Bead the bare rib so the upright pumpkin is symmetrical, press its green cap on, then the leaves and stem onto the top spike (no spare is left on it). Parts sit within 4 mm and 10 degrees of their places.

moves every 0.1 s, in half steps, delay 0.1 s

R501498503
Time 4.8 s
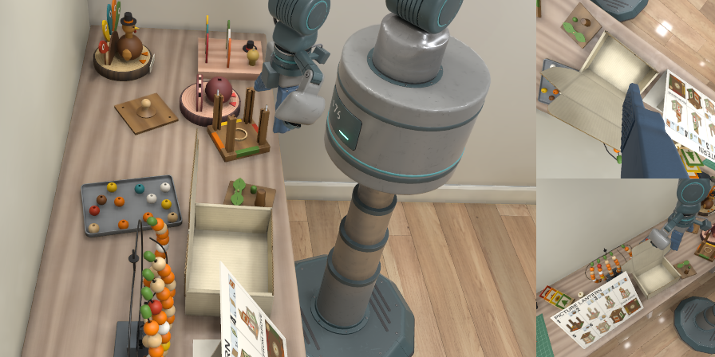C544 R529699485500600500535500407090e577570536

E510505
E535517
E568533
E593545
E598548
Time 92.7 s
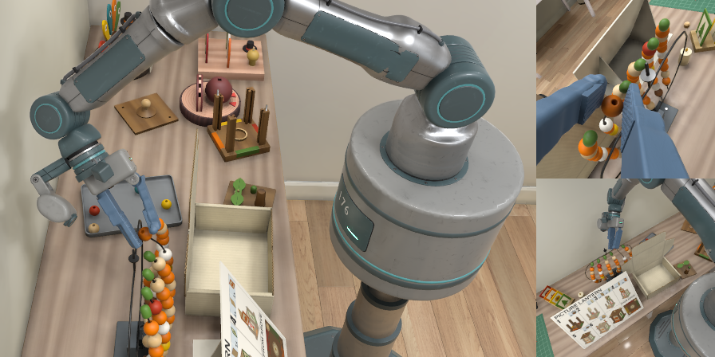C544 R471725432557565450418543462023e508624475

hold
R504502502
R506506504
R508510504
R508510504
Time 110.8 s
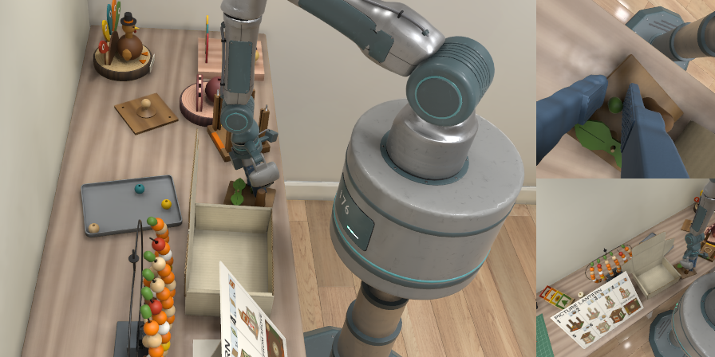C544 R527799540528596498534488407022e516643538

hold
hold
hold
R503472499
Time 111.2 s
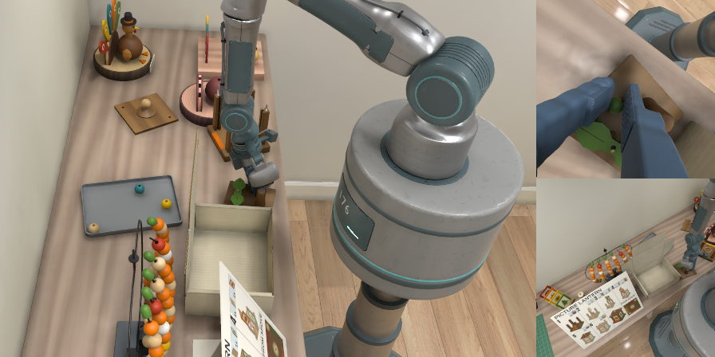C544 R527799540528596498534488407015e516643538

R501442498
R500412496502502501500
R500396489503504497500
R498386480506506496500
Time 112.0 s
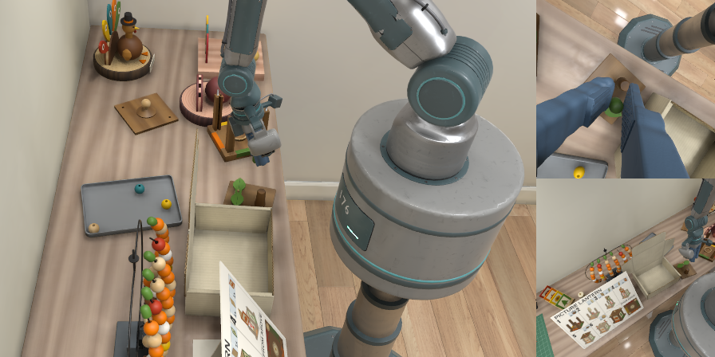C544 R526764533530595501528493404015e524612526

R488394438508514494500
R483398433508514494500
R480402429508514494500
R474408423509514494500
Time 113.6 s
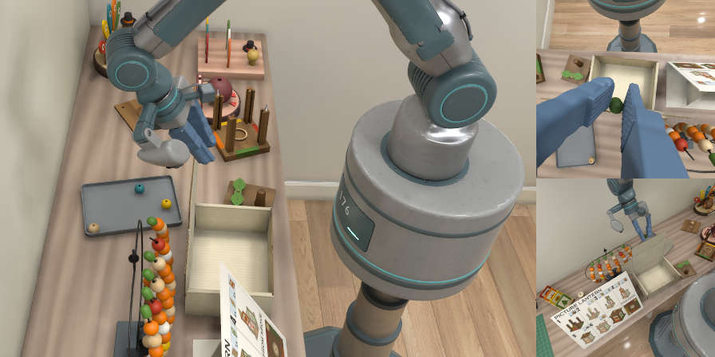C544 R495707467549586513487522403015e535588475

R438516398513520496500
R442532400514522497500
R444546404514522496500
R450556413513522496500
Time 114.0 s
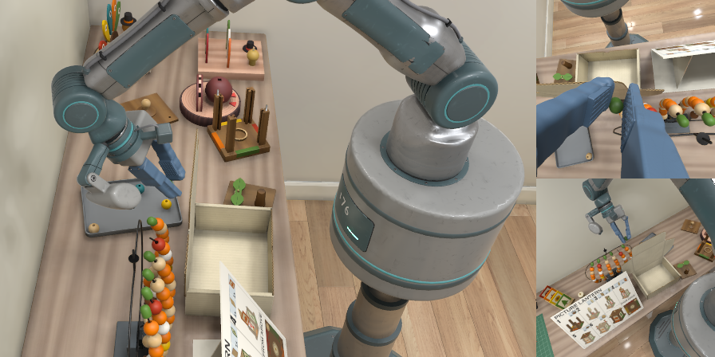C544 R482711447553583515474532409015e525602464

R459560424511520496500
R473556446510516496500
R485550469506512498500
R500536490
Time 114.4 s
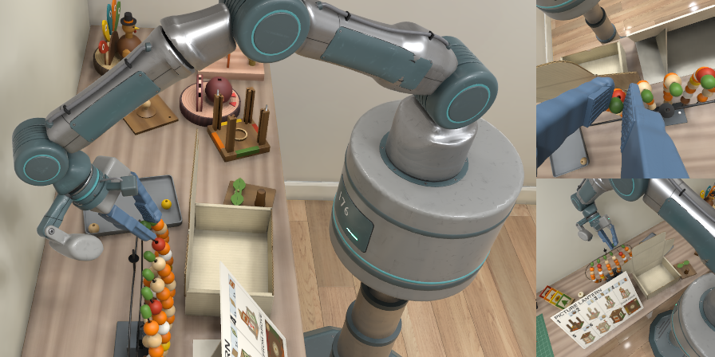C544 R474722434558580515465541416015e515621455

R507524502500502500500
R508510506500500500500
hold
hold
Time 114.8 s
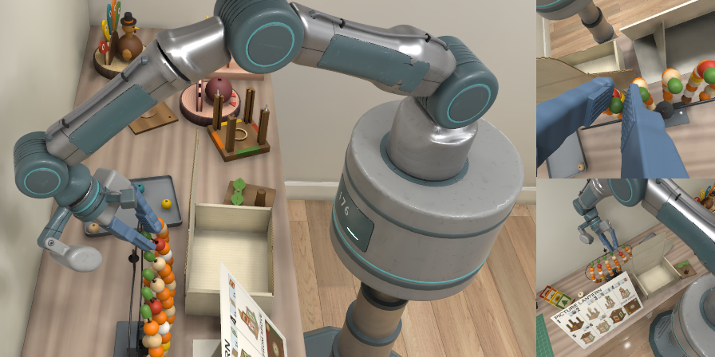C544 R475726434558580514464541417015e513625454

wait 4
R503498503
hold
hold
hold
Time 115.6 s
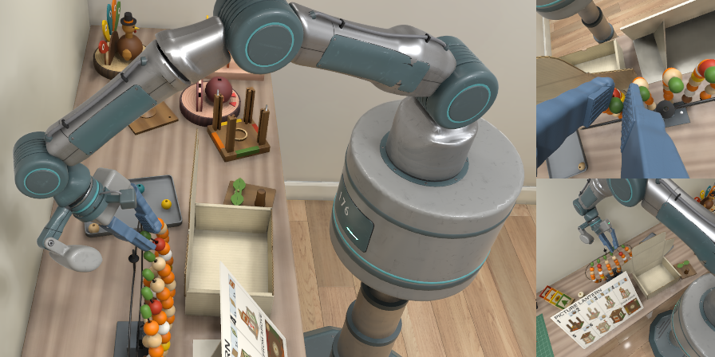C544 R475726434558580514464541417015e513625454

R504502505
R505504506
R505504506
hold
hold
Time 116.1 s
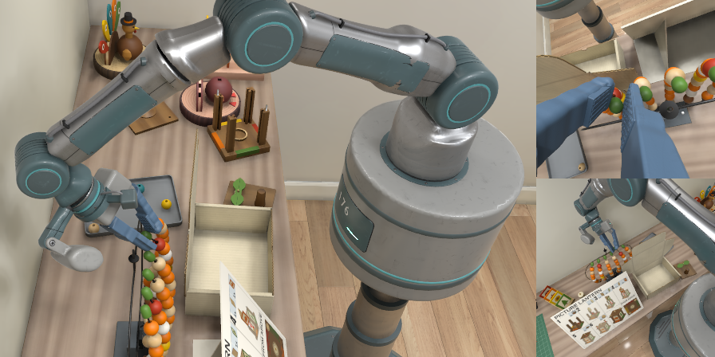C544 R475727435558580514464541417015e513625454

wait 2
R504498502
R505502503
R507506505
R509510508
R512514508
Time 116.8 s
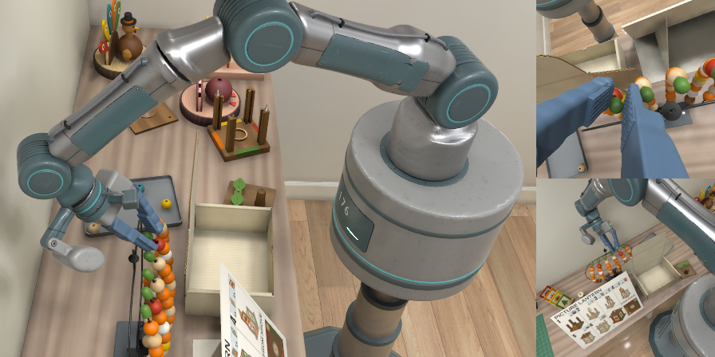C544 R476728435558580514464541417015e513625454

hold
R505502503
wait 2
R507504505
R509508505
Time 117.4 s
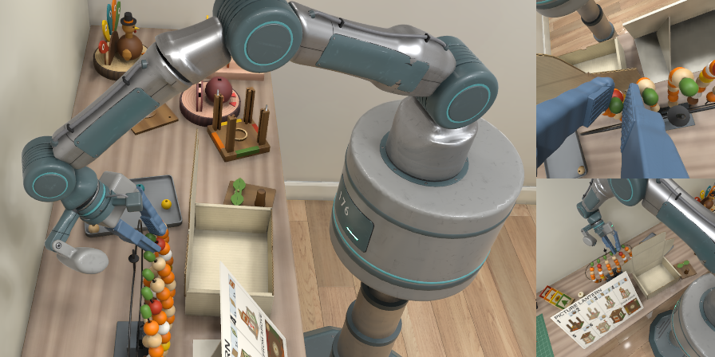C544 R477730436558580514464541417015e513625455

R512512506
R513514507
R516516507
hold
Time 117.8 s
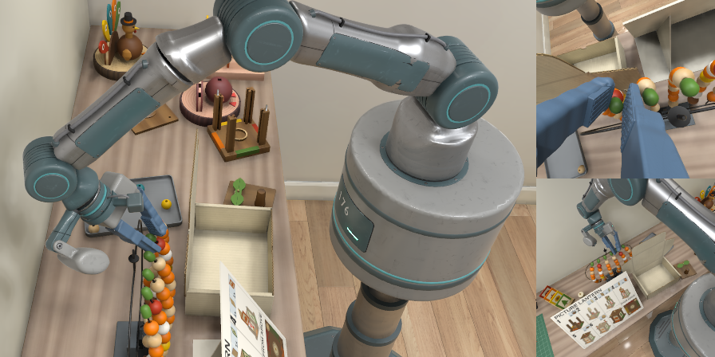C544 R477731436558580515464541416015e513625455

hold
R509508505
R505502503
R504498502
R503494500
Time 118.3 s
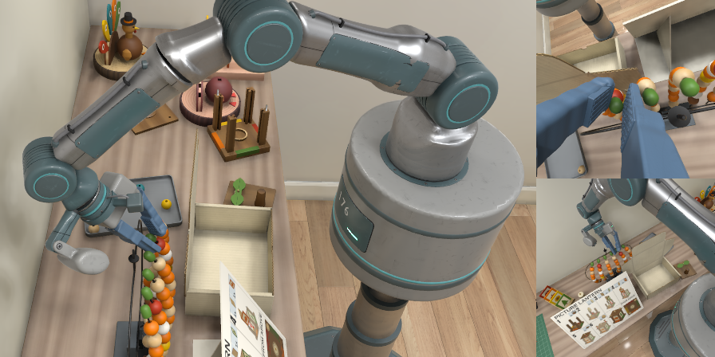C544 R477731436558580515464541417015e513625455

hold
R503494500
hold
hold
R503494500500500500526
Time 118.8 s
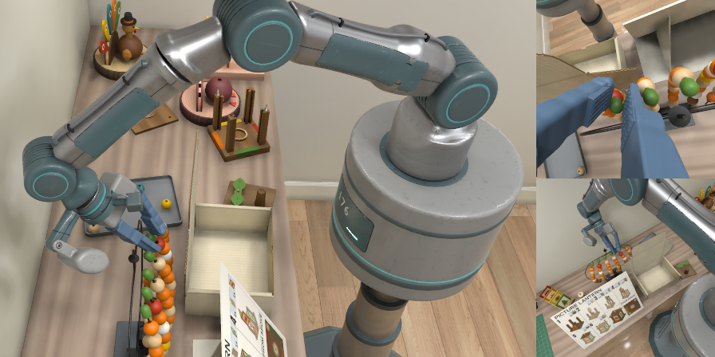C544 R477731436558580514464541416015e513625455

hold
hold
R501496502
hold
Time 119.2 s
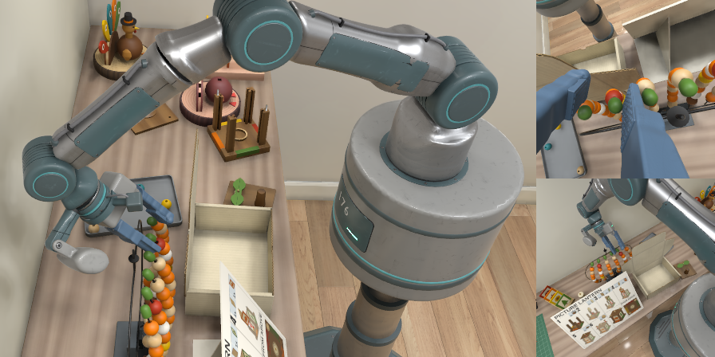C544 R477730436558580514464541416041e513625455

hold
R491476492
R484452487501498502500
R492430496500486503500
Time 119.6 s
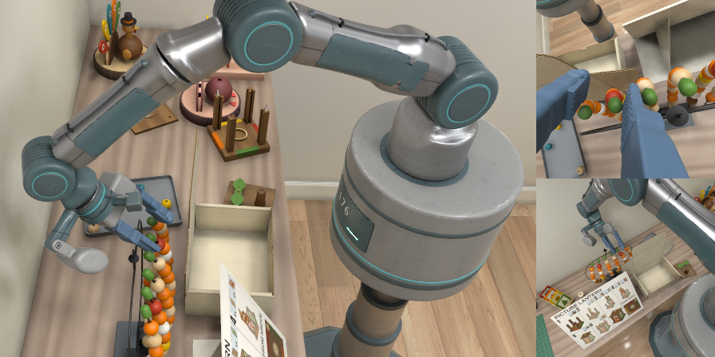C544 R476729435558580514464541416041e513625455

R515422519501474504500
R537422542501464504500
R553430561501460502500
R561448573500458500500
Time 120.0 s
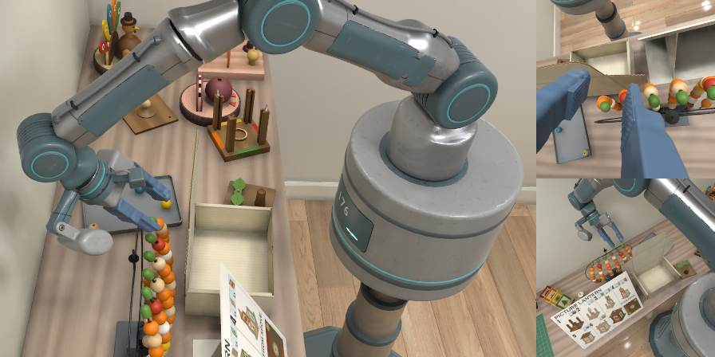C544 R477715438553581523476541412041e519614454

R563462580502458499500
R566476584502456499500
R567488584501456497500
R565504585501458496500
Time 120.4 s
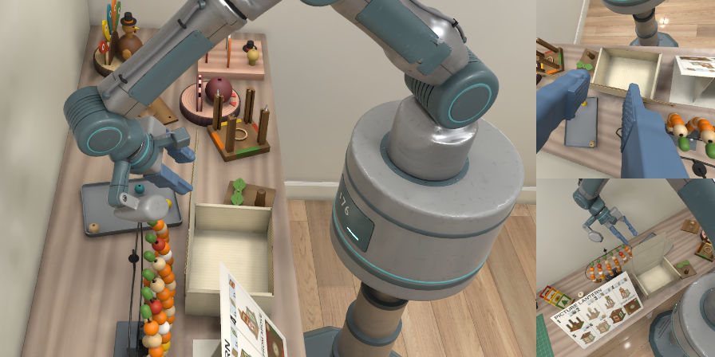C544 R489707453544581537502541409041e531597458

R564516587501458496500
R564530587500458496500
R561538587500458496500
R561546586498458494500
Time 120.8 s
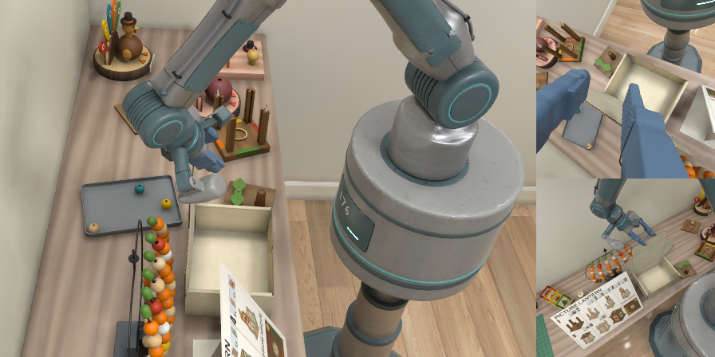C544 R502710470533581549529541413041e539588462

R557552584499458494500
R553558585497460493500
R552562586496460493500
R546566586495460490500
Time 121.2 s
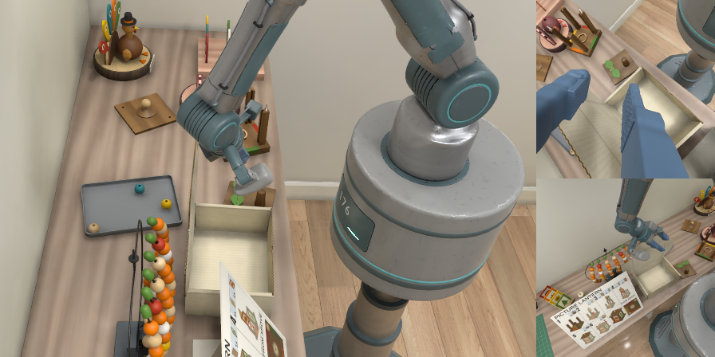C544 R512720487522580556554538425041e541585466

R544570585494460489500
R537576584495462485500
R531580585494464484500
R522584583494466482500
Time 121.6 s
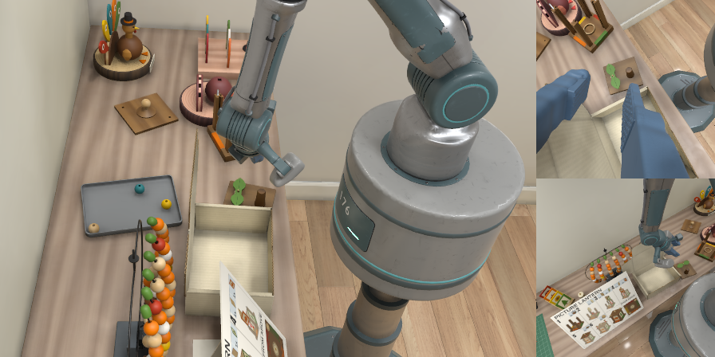C544 R521735504513581558576530442041e533591472

R514586583494466483500
R505588583494468484500
R499590580494468485500
R494592579495470484500
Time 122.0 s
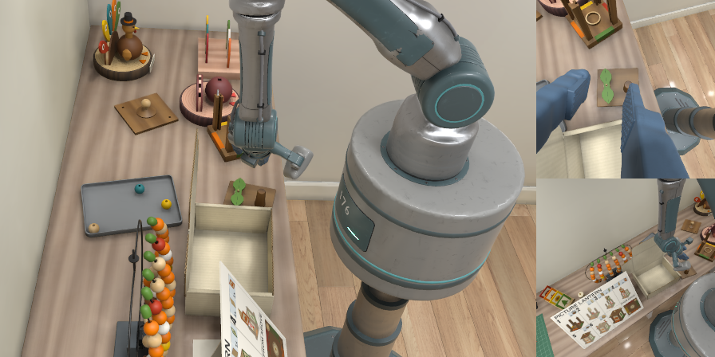C544 R523752521510582557590517460041e519605485

R490592577495470487500
R487594574495470489500
R485592570495472491500
R485584557496476493500
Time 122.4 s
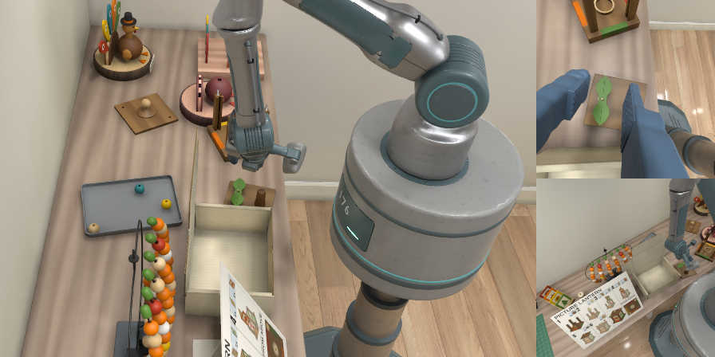C544 R521771536507583555598505480041e509623502

R487570543497482494500
R493554523500488498500
R497538508
R500520500
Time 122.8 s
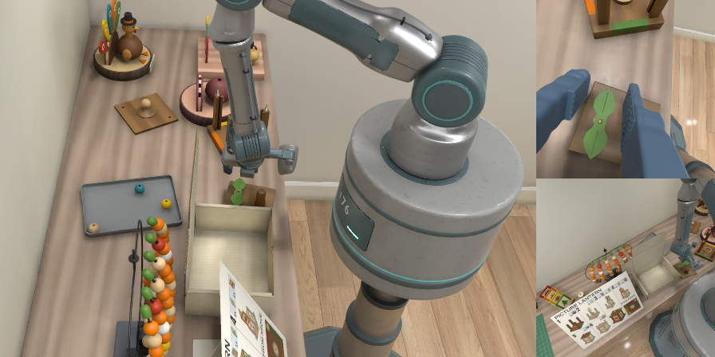C544 R519786545504584554600500493041e507638514

hold
hold
hold
R500516498
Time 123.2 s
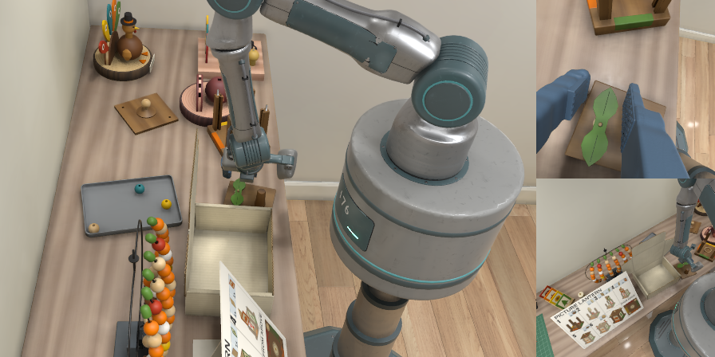C544 R519789546503584555600500493041e506641514

R498534496
R498538496
R498524498
R502510498
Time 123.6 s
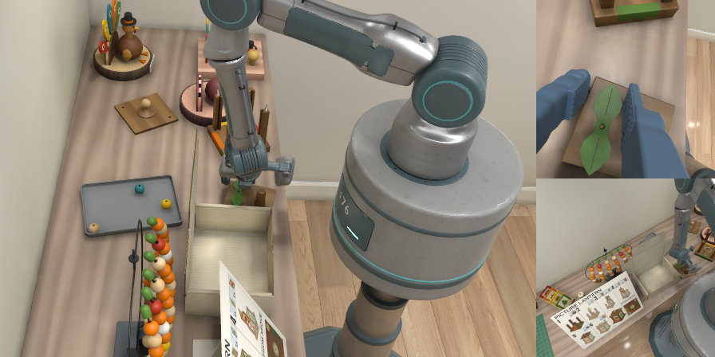C544 R518795545504584555600500493041e505647514

hold
hold
R502498500
hold
R502498500500500500484
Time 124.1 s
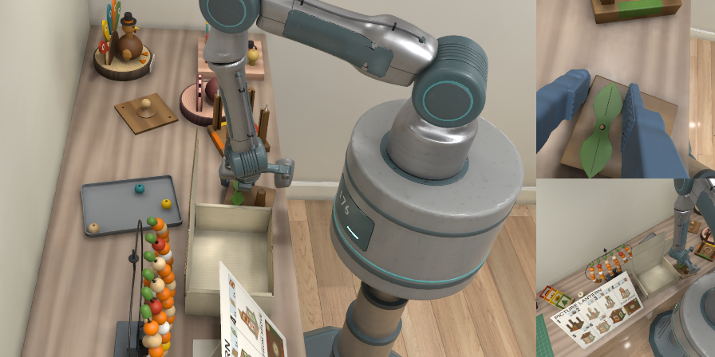C544 R518796545503584555600500493041e504648514

hold
hold
hold
hold
R502498498500500500492
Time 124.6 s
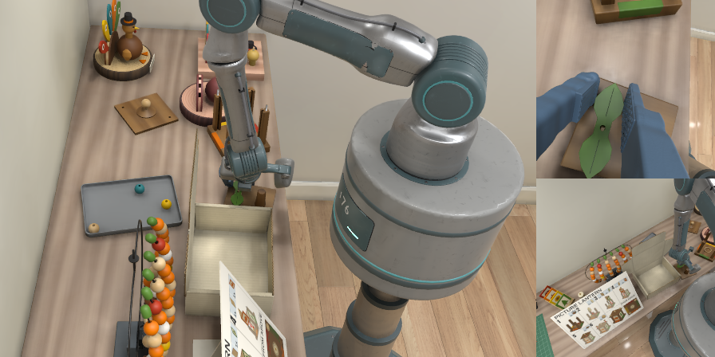C544 R518796545504584555600500493031e504648514

hold
hold
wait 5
R502472498
R504444496
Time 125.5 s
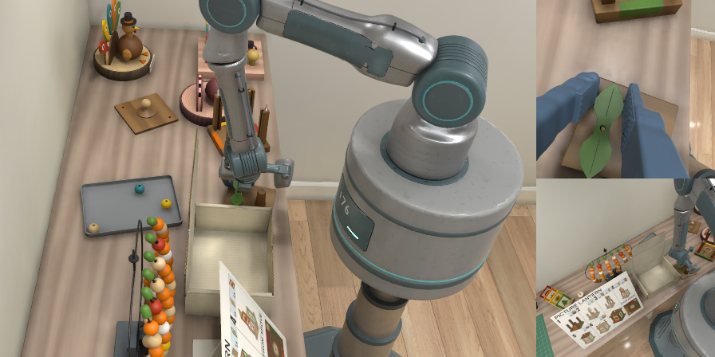C544 R518796545504584554600500493031e504648514

R503414490
R507402480498500500500
R504394466
R501396452500498498500
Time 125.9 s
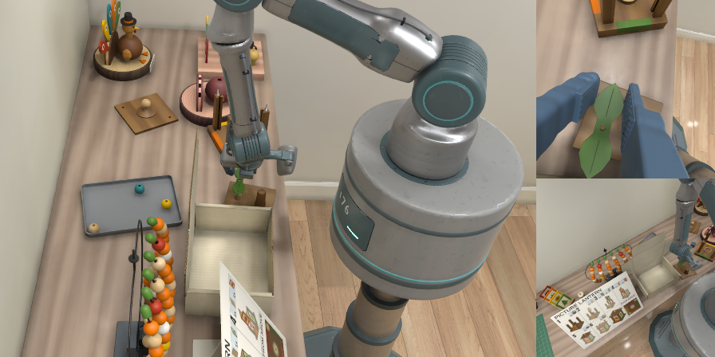C544 R518782543503584554600500494031e507634511

R498400440
R496404432502498498500
R496406428500496500500
R496408426500494502500
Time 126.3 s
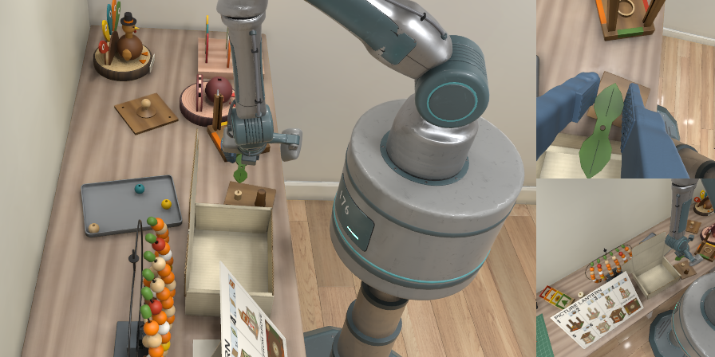C544 R518762532503584554600500495031e514613498

R497412422500494504500
R495414418500492506500
R494416416500492506500
R492418416500490506500
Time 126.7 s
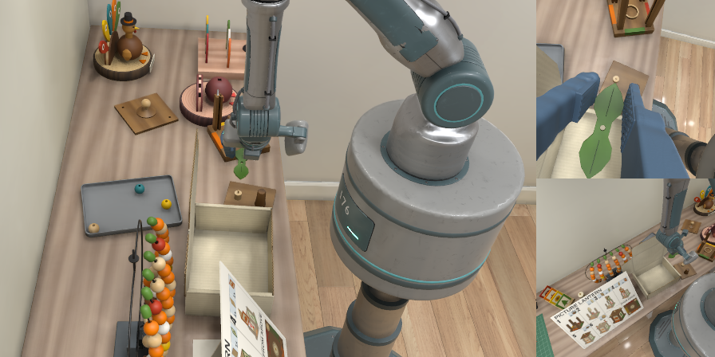C544 R517744517498584554600502500031e526596483

R491420416500490508500
R486422414500490508500
R482424412500490508500
R477428410498490508500
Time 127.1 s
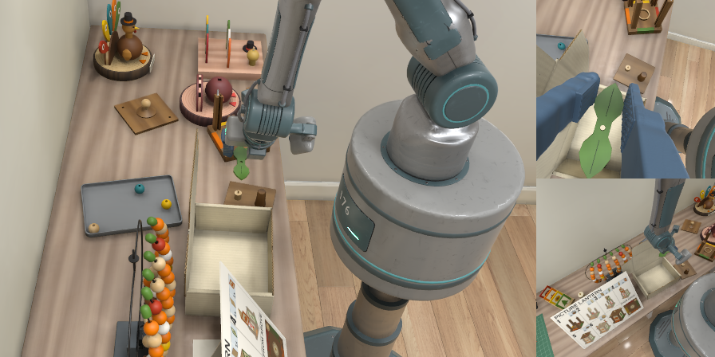C544 R515728500490583554599508507031e543583471

R469432408498490506500
R462436407498492504500
R453446409500492502500
R444456408500492500500
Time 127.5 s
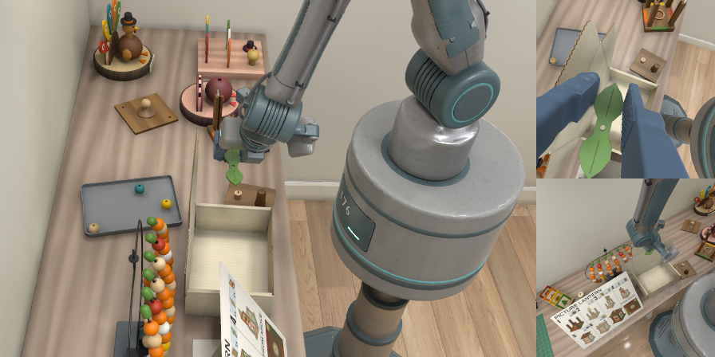C544 R509715482483583553598512513031e557576466

R437468409500494498500
R432478409498494496500
R429486414498494496500
R426494414498494496500
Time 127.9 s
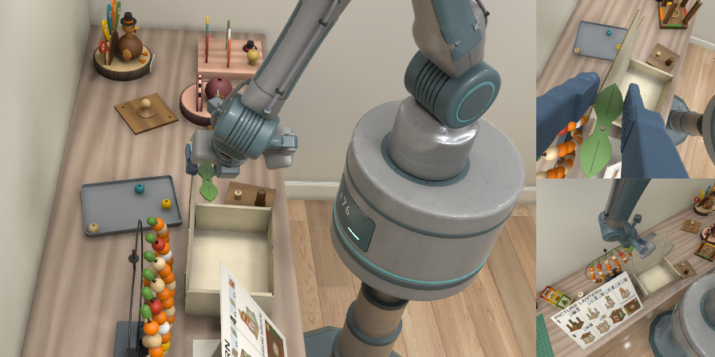C544 R497708463482583552598510517031e557578459

R425504417498496496500
R424512417499496494500
R428522425499496494500
R438528435499496494500
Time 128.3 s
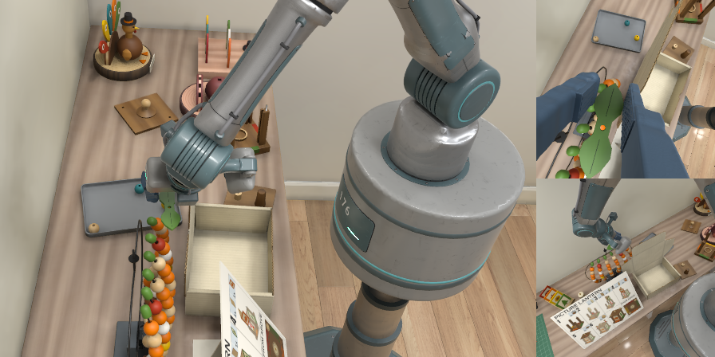C544 R480709443485584551598505521031e545589448

R455532455
R471530472498498498500
R486526489
R496520499
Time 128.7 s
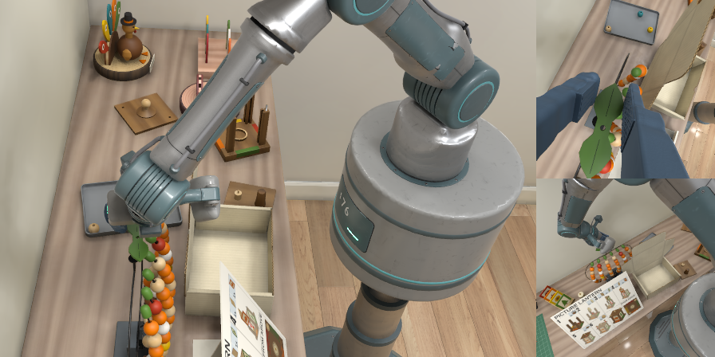C544 R472714435487585551598502522031e539597443

hold
R503502505
R502498502
hold
